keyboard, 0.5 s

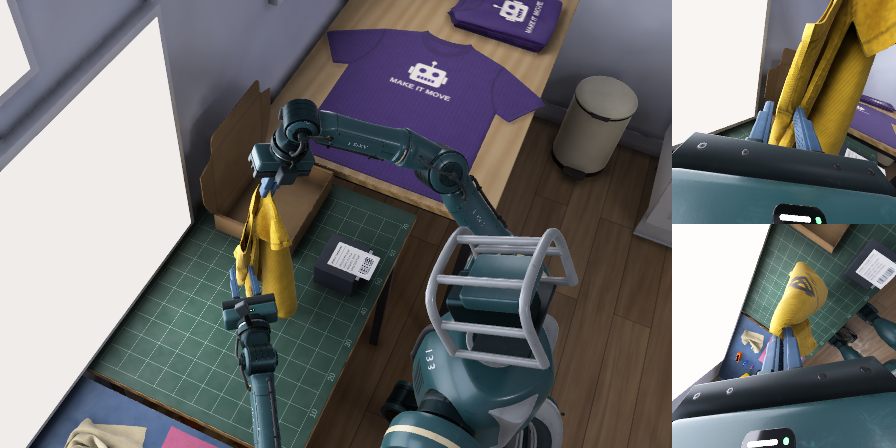R -70 1094 916, -30 95 3, 90 27 33, 3. L -126 1326 871, -24 -3 97, 97 1 24, 29. Base. Camera 1579, 5 79 61, 100 -6 0

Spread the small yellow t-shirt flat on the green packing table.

R> x3 L> d8 r2 s25 e7
